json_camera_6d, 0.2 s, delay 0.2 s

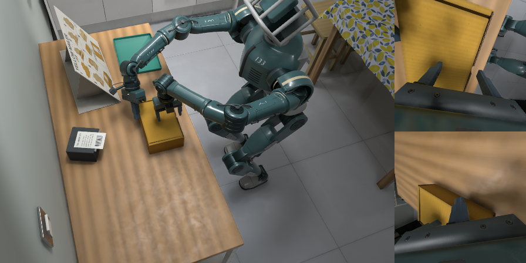R -259 -65 1527, 8 91 40, -70 -23 68, 0. L -119 -69 1517, 2 53 85, 95 -28 15, 82. Base. Camera 2120, 6 -55 -83
{"right": {"position": [-0.259, -0.065, 1.527], "rotation": [-0.712, 0.332, -0.618, -0.697, -0.233, 0.678], "gripper": 0.000}, "left": {"position": [-0.119, -0.069, 1.517], "rotation": [-0.316, -0.803, 0.506, 0.949, -0.277, 0.153], "gripper": 0.082}, "base": [0.000, 0.000, 0.000]}

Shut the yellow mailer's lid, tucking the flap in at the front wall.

{"right": {"position": [-0.263, -0.064, 1.524], "rotation": [-0.716, 0.329, -0.616, -0.694, -0.235, 0.681], "gripper": 0.000}, "left": {"position": [-0.116, -0.073, 1.492], "rotation": [-0.311, -0.805, 0.505, 0.949, -0.236, 0.208], "gripper": 0.043}, "base": [0.000, 0.000, 0.000]}
